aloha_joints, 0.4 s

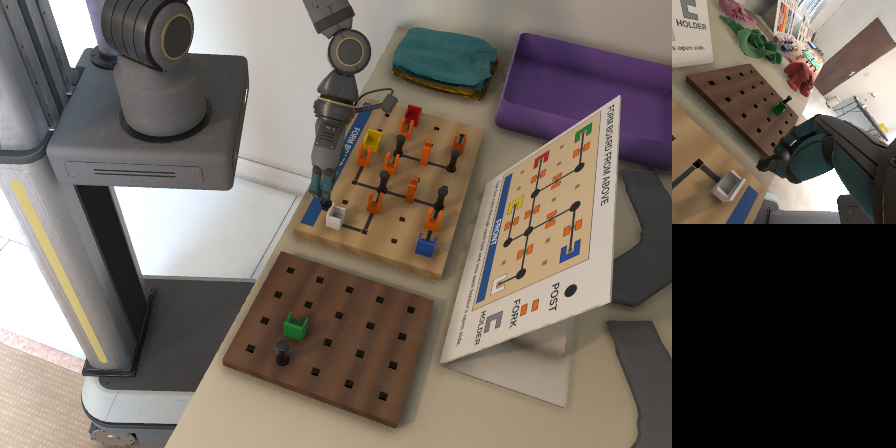R joints -60 40 -64 133 2 39 107, 329 -98 889, 0 0 -100, -33 -94 0, 5, tips 13 30 104, 18 51 105, 3 45 105. Torso joints 578. Base. Camera 304 -762 1573, 4 65 -76, 100 0 6
[-1.053, 0.705, -1.118, 2.326, 0.030, 0.687, 1.864, 0.06, 0.013, 0.030, 0.104, 0.018, 0.051, 0.105, 0.003, 0.045, 0.105, 0.578, 0.000, 0.000, 0.000]

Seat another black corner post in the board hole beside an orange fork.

[-1.145, 0.819, -0.964, 2.051, 0.154, 0.948, 2.031, 0.00, 0.013, 0.037, 0.102, 0.018, 0.046, 0.103, 0.003, 0.043, 0.104, 0.578, 0.000, 0.000, 0.000]
